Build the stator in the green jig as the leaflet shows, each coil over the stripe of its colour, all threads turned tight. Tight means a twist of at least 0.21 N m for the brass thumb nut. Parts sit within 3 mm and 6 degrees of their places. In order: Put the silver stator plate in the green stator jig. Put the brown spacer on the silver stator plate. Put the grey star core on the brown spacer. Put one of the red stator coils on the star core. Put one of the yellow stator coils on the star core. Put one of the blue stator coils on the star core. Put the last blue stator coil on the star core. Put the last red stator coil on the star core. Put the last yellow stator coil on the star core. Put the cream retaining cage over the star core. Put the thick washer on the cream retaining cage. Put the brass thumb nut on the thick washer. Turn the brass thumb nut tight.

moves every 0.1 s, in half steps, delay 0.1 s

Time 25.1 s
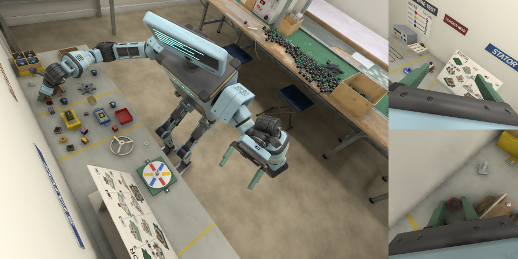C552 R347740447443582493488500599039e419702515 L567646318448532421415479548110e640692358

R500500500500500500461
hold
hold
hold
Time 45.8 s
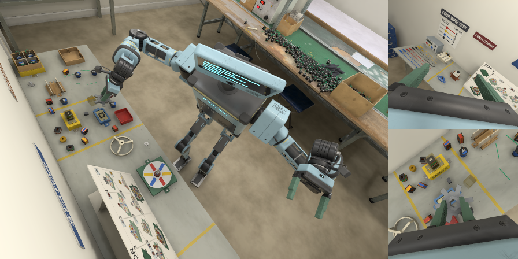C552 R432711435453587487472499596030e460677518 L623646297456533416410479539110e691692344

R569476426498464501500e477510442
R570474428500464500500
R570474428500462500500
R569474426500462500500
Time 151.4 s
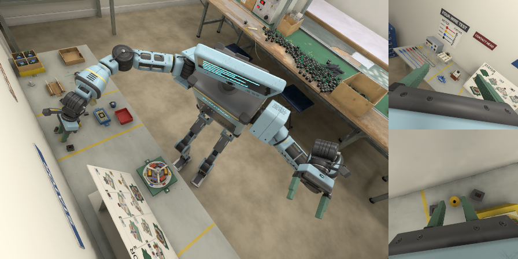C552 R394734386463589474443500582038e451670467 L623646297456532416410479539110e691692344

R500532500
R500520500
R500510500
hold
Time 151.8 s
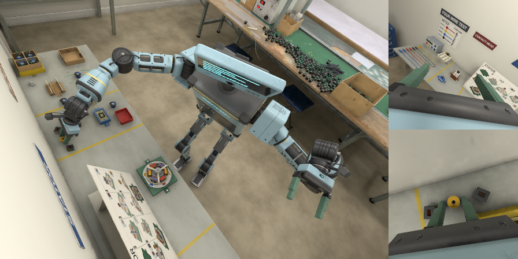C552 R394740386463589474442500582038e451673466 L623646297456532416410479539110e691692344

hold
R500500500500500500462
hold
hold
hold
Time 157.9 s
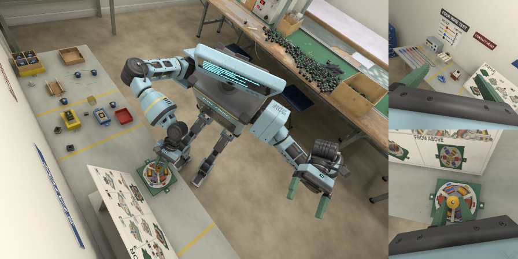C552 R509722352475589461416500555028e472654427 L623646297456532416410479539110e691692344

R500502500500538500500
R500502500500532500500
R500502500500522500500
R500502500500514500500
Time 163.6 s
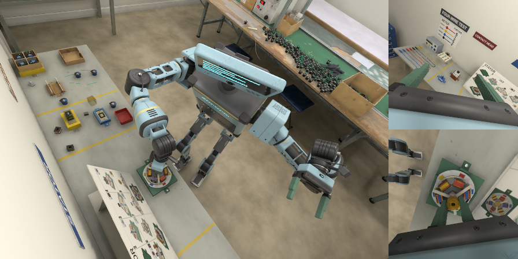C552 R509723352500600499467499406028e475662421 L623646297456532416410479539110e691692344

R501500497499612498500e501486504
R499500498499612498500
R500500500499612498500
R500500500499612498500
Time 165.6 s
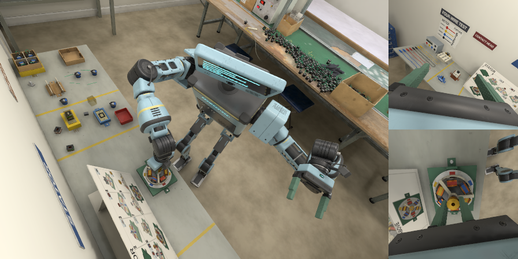C552 R510723352500600499567501574028e480649421 L623646297456532416410479539110e691692344

R498500501500500500506
hold
hold
R500500500500482500500
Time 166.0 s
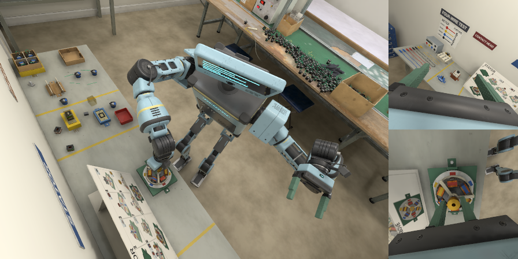C552 R509723352500600499567501574034e480649421 L623646297456532416410479539110e691692344

R500500500500436500500
R500502500501400502500
R500500500501386502500
R500500500500384500500
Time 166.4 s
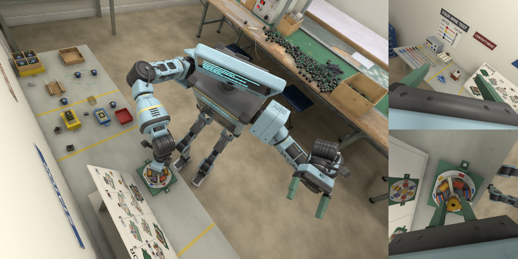C552 R509723352500600499520501598034e479651421 L623646297456532416410479539110e691692344

R500500500498384501500
R500500500498384501500e497512497
R502500499499386503500
R502500499499386503500
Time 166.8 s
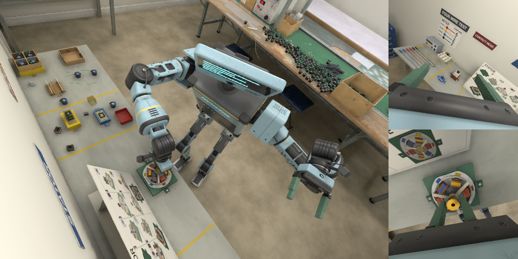C552 R509723352500600499437501577034e477655421 L623646297456532416410479539110e691692344

R500500500500384500500
R498500501500384500500
R500500500500384500500
R500500500499384503500e499506498
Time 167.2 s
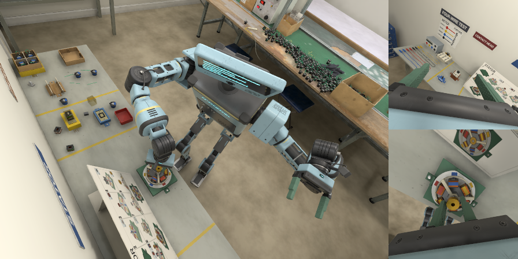C552 R509723352501600499400501500034e476659421 L623646297456532416410479539110e691692344

R500500500499386503500
R500500500500384500500
R500502500500384500500
R500500500498386501500
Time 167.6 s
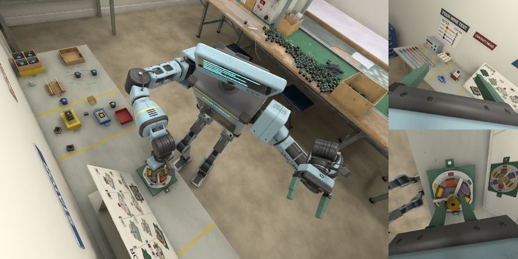C552 R509723352501600499436500423034e475661421 L623646297456532416410479539110e691692344

R501500502501386502500
R500500500501384502500e501504497
R502500499500384500500
R502500499498384501500
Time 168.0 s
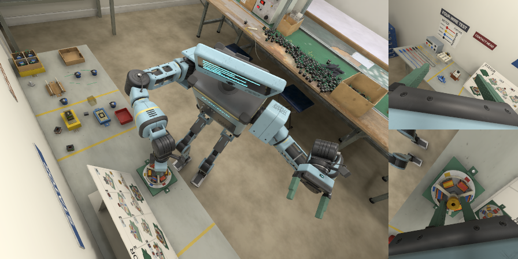C552 R509723352501600499518499402034e475664421 L623646297456533416410479539110e691692344

R500498500498384501500
R498500501501384502500
R500502500501382502500e503500497
R502500499500384500500
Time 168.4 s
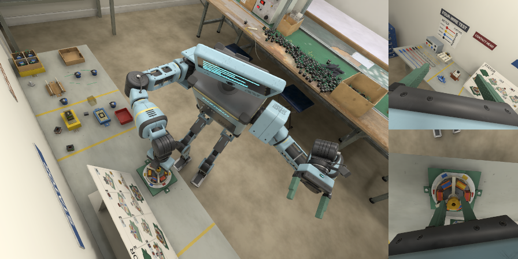C552 R509723352501600499588499452034e474666421 L623646297456532416410479539110e691692344

R500498500498384501500
R500502500499400503500
R500500500501444502500
R500500500500480500466
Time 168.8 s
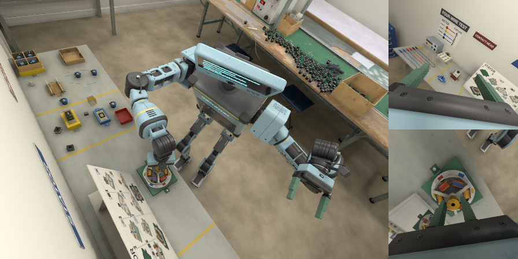C552 R510723352500600499596500527034e474667421 L623646297456532416410479539110e691692344

hold
hold
hold
R500500500502518499500
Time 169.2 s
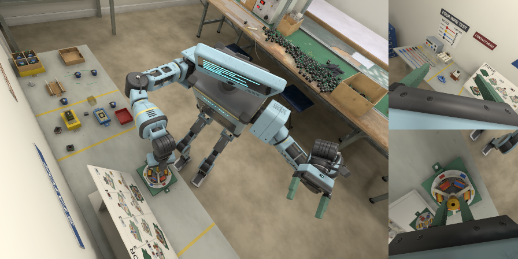C552 R510723352500600499595500531028e474667421 L623646297456532416410479539110e691692344

R500500500502560499500
R500500500500596500500
R500500500499608498500e499490503
R500500500499608498500
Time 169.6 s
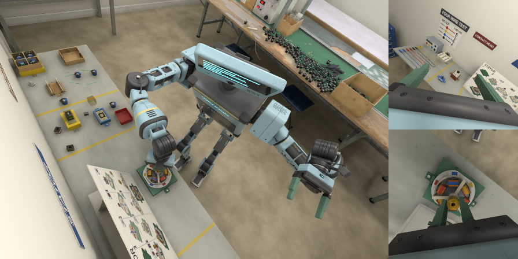C552 R510723352500600499598500480028e475667421 L623646297456532416410479539110e691692344

R500500500499610498500
R500500500501612497500
R500500500501610497500
R500500500499610498500e499490503
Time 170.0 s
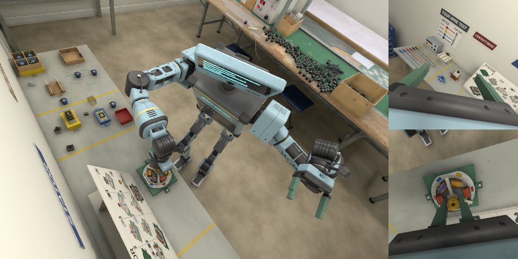C552 R510723352500600499551499414028e475665421 L623646297456532416410479539110e691692344

R500500500499610498500
R500500500499610498500
R500500500499610498500
R500500500500610500500e503486501
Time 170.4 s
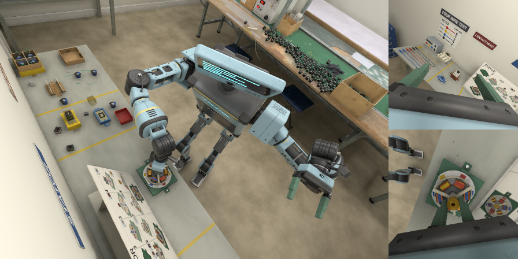C552 R510723352501600499470499404028e475663421 L623646297456532416410479539110e691692344

R500500500500610500500
R500500500499610498500
R500500500499610498500
R500500500499610498500e503486501
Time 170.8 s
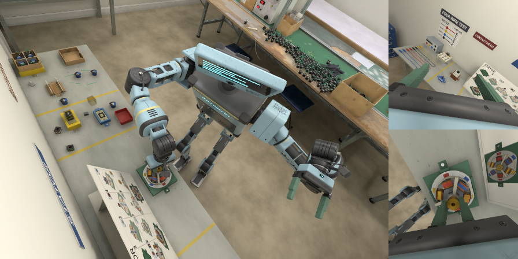C552 R510723352500600499409500458028e475661421 L623646297456532416410479539110e691692344

R500500500502610499500
R500500500501610497500
R500500500499610498500
R500500500499612498500
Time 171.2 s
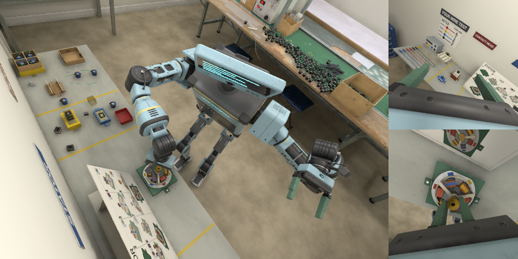C552 R510723352500600499408501539028e476658421 L623646297456532416410479539110e691692344

R500500500499610498500e506480500
R500500500499610498500
R500500500501610497500
R500500500499610498500
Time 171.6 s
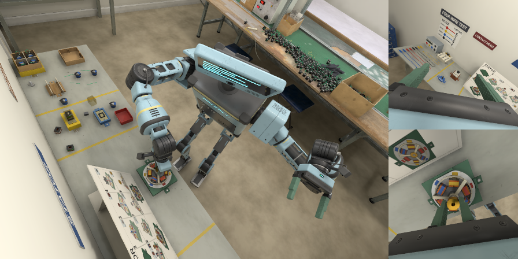C552 R510723352500600499468501595028e478655421 L623646297456532416410479539110e691692344

R498500501499612498500
R498500501499610498500
R498500501500610500500e509478501
R498500501502592499500
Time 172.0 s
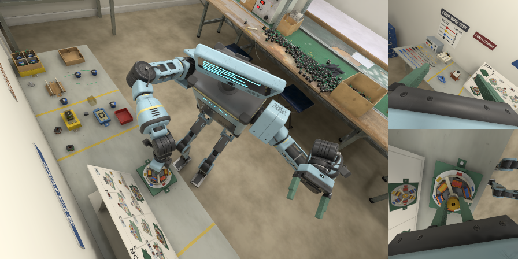C552 R510723352500600499549501587028e479652421 L623646297456532416410479539110e691692344

R498500501500550500500
R498500501500514500500
hold
hold
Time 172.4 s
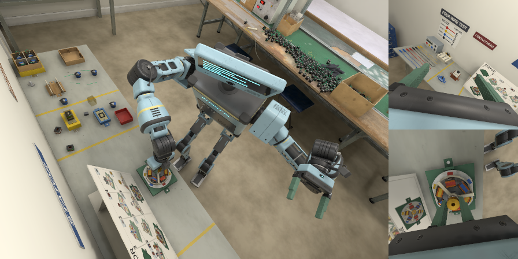C552 R510723352500600499575501567028e480649421 L623646297456532416410479539110e691692344

R498500501500500500510
R498500501500500500506
hold
hold
R502500499500482500500
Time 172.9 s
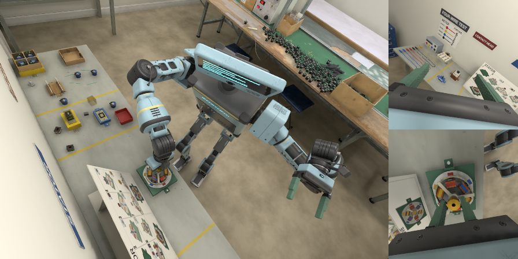C552 R509723352500600499575501567034e480649421 L623646297456532416410479539110e691692344

R502500499500436500500
R500500500500400500500
R500500500501388502500
R500502500499384503500
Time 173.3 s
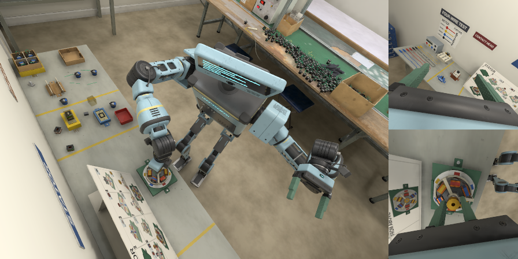C552 R510723352501600499550501587034e479652421 L623646297456532416410479539110e691692344

R500500500498384501500e492512503
R500500500500384500500
R500500500501384502500
R500500500501384502500
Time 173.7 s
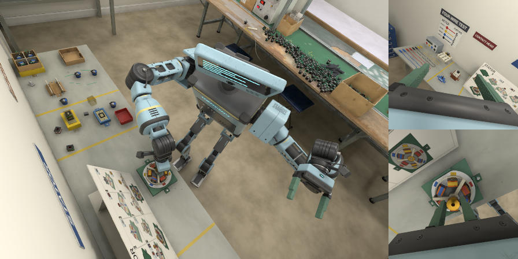C552 R509723352500600499455501589034e477655421 L623646297456532416410479539110e691692344

R500500500500384500500
R500500500498384501500
R500500500498384501500e496508501
R500500500500384500500
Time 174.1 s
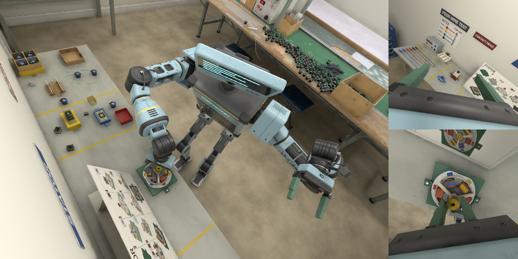C552 R509723352500600499402501522034e476659421 L623646297456532416410479539110e691692344

R502500499500384500500
R502500499498384501500
R500500500499384503500
R500500500501384502500e499504498
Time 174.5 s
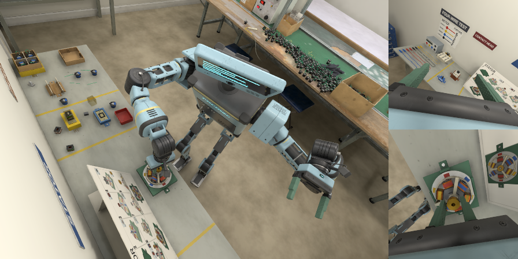C552 R510723352501600499421500439034e475662421 L623646297456532416410479539110e691692344

R500500500501384502500
R500500500500384500500
R500502500500384500500
R500500500498384501500
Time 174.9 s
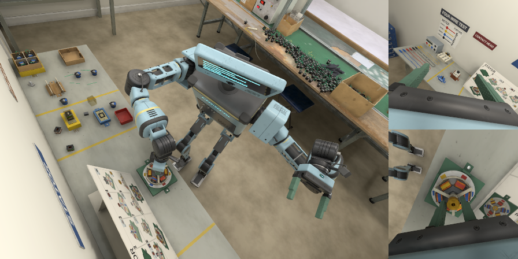C552 R510723352501600499497499400034e475664421 L623646297456532416410479539110e691692344

R500500500498384501500e498504501
R500500500501384502500
R500500500501386502500
R500500500501386502500
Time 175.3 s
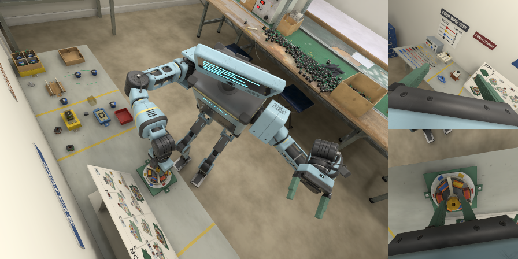C552 R510723352501600499576499435034e475665421 L623646297456532416410479539110e691692344

R500500500498384501500
R500500500498402501500
R500500500501444502500
R500500500500480500466e503494497
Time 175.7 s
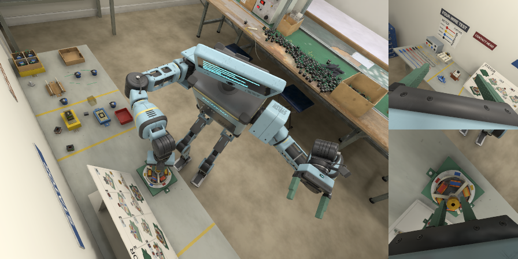C552 R510723352501600499599500511034e474668421 L623646297456532416410479539110e691692344

R500500500500494500500
hold
hold
R500500500500520500500
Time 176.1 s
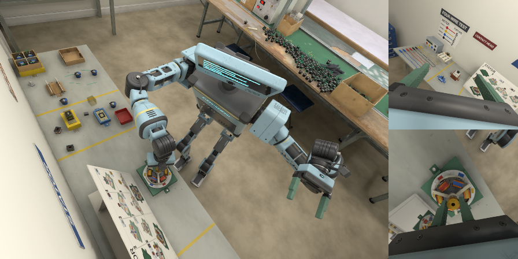C552 R510723352500600499598500521028e475667421 L623646297456532416410479539110e690692344

R500500500500564500500
R500500500502602499500
R500500500501616497500
R500500500499616498500e499490503
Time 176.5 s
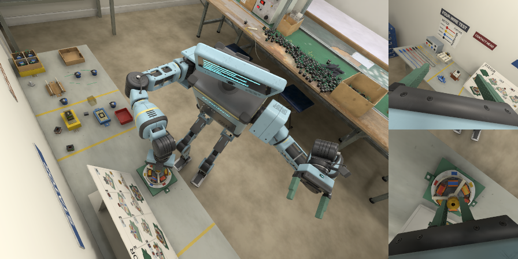C552 R510723352500600499597500477028e475667421 L623646297456532416410479539110e690692344

R500500500499614498500
R500500500499616498500
R500500500499616498500
R500500500499616498500e502488499
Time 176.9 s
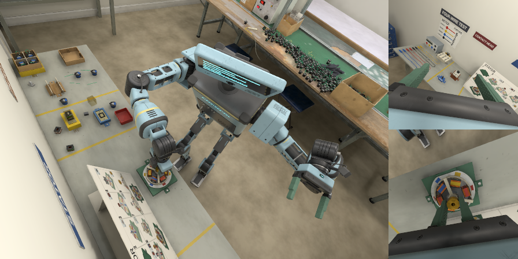C552 R509723352500600499544499410028e475665421 L623646297456532416410479539110e691692344

R500500500499616498500
R500500500499616498500
R500500500499616498500
R500500500499616498500e501488502 Le499500498
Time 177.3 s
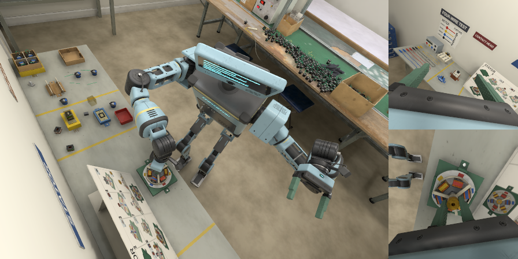C552 R509723352500600499459499409028e475663421 L623646297456532416410479539110e690692344

R500500500499616498500
R500500500499618498500
R500500500499618498500
R500500500501616497500e506484498
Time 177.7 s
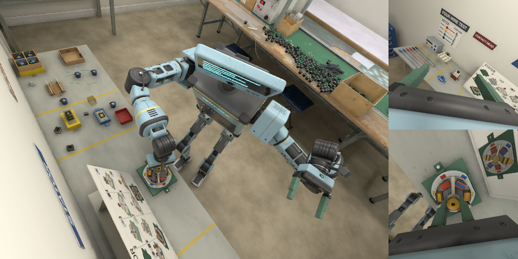C552 R510723352500600498403500475028e475660421 L623646297456533416410479539110e690692344

R500500500501616497500
R499500498501616497500
R500500500499616498500
R500500500499616498500
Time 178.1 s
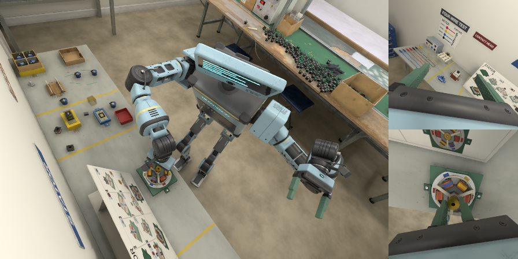C552 R510723352500600499419501559028e477657421 L623646297456532416410479539110e690692344

R498500501499616498500e506480500
R498500501499616498500
R498500501502618499500
R498500501501618497500
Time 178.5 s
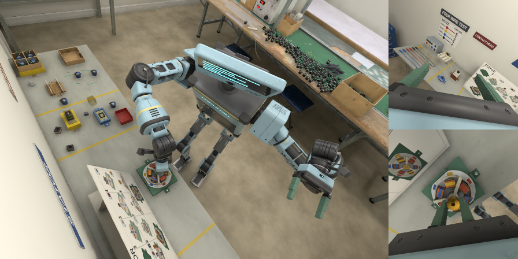C552 R510723352500600499493501600028e478654421 L623646297456532416410479539110e690692344

R498500501499616498500
R498500501500598500500
R498500501502554499500
hold
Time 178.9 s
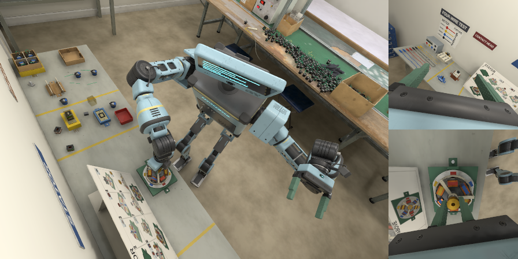C552 R510723352501600498564501577028e479651421 L623646297456532416410479539110e690692344

hold
R498500501500500500510
R498500501500500500506
R500500500
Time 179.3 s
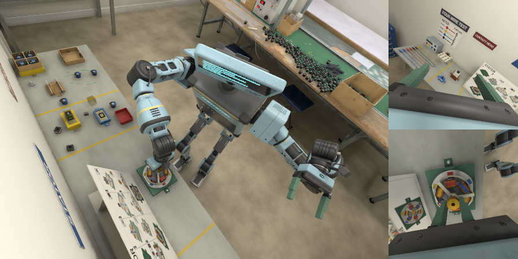C552 R510724352500600498574501567031e479650421 L623646297456532416410479539110e690692344

hold
R502500499500496500500
R500500500500460500500
R500500500501414502500
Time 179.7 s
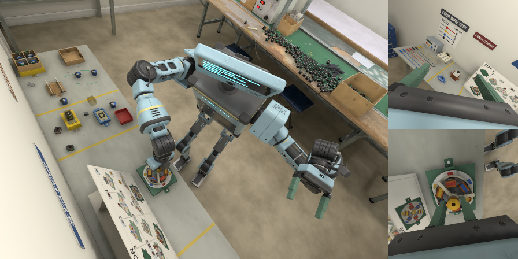C552 R509724352500600499574501568034e479650421 L623646297456532416410479539110e690692344

R500500500501390502500e496512499
R500500500500384500500
R500500500500384500500
R500502500498384501500
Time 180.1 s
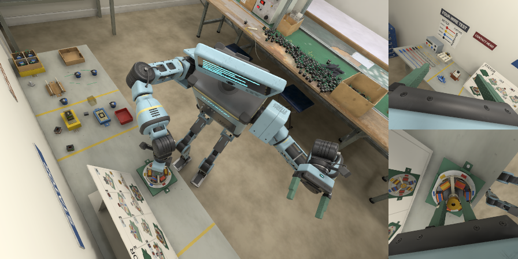C552 R509723352501600499508501600034e478653421 L623646297456532416410479539110e690692344

R500500500499386503500
R500500500499384503500
R500500500500384500500e496510501
R500502500500384500500
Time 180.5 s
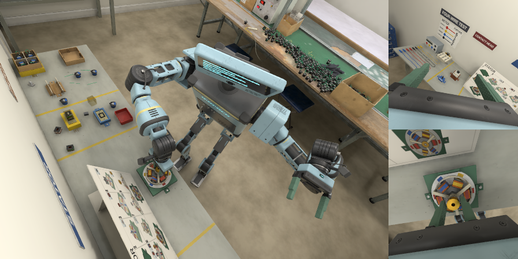C552 R509723352500600499428501569034e476658421 L623646297456532416410479539110e690692344

R502500499498384501500
R500498500499384503500
R500500500501384502500
R502500499500386500500e499508498
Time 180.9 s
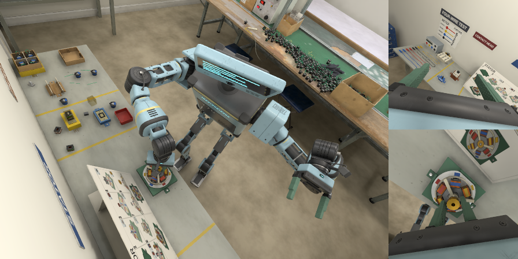C552 R509723352500600498401500488034e476660421 L623646297456532416410479539110e691692344

R500502500500384500500
R500500500498384501500
R500500500498384501500
R500500500501384502500
